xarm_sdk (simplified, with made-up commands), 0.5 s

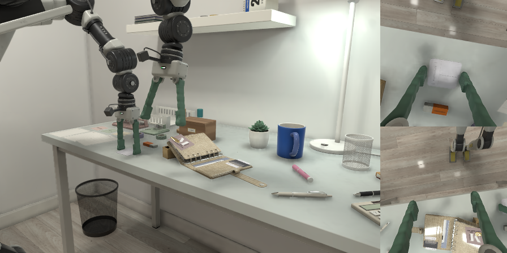R 444 -235 184, -23 -1 -97, -9 100 1, 124. L 525 63 16, 0 0 -100, -9 100 0, 78. Camera -91 -869 346, 70 68 -22, 70 -71 0
right.set_servo_cartesian([443.8, -234.5, 184.0, 179.6, -13.1, -174.8])
right.set_gripper_position(850)
left.set_servo_cartesian([525.3, 63.3, 16.0, 180.0, 0.2, -175.0])
left.set_gripper_position(534)

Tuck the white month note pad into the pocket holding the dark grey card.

right.set_servo_cartesian([444.3, -234.6, 183.9, 179.6, -13.1, -174.8])
left.set_servo_cartesian([525.3, 63.5, 13.3, 180.0, 0.3, -175.0])
left.set_gripper_position(455)
